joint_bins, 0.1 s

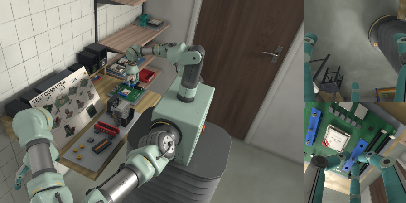R joints 91 63 -112 68 -105 84 -109, 500 -539 66, 0 2 -100, -4 -100 -2, 16, tips 0 -19 147, 12 7 145, -13 7 145. L joints 135 81 -110 119 -124 139 -85, 329 427 307, 0 0 -100, 30 -95 0, 142, tips 0 82 147, 71 -41 147, -71 -41 147. Torso joints 373. Base. Camera -89 765 1011, 24 -76 -60, -92 -38 12

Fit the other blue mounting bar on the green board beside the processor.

126 127 129 125 130 127 125 1 128 128 128 128 128 128 128 128 128 128 128 128 128 128 128 128 255 128 128 128 128 128 128 128 128 128 128 128 128 128
